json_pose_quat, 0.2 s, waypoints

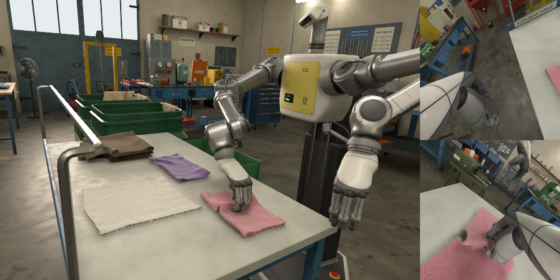R 571 310 820, 0 3 -100, -14 99 3, 4, tips 18 45 132, 25 64 135, 6 65 135, -11 61 132. L 473 590 922, -14 -10 -98, -81 -55 17, 31, tips 15 -27 134, 25 -74 136, 7 -75 136, -11 -75 132. Base. Camera 977 976 1236, -40 -88 -26, -92 40 4
{"right": {"position": [0.571, 0.310, 0.820], "rotation": [0.001, -0.070, 0.997, 0.014], "gripper": 0.004, "thumb": [0.018, 0.045, 0.132], "index": [0.025, 0.064, 0.135], "middle": [0.006, 0.065, 0.135], "ring": [-0.011, 0.061, 0.132]}, "left": {"position": [0.473, 0.590, 0.922], "rotation": [0.078, 0.880, -0.466, -0.040], "gripper": 0.031, "thumb": [0.015, -0.027, 0.134], "index": [0.025, -0.074, 0.136], "middle": [0.007, -0.075, 0.136], "ring": [-0.011, -0.075, 0.132]}, "base": [0.000, 0.000, 0.000]}

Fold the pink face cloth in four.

{"right": {"position": [0.572, 0.310, 0.821], "rotation": [0.000, -0.071, 0.997, 0.012], "gripper": 0.000, "thumb": [0.021, 0.075, 0.117], "index": [0.022, 0.045, 0.127], "middle": [0.006, 0.055, 0.130], "ring": [-0.011, 0.060, 0.131]}, "left": {"position": [0.474, 0.591, 0.921], "middle": [0.007, -0.074, 0.136]}}
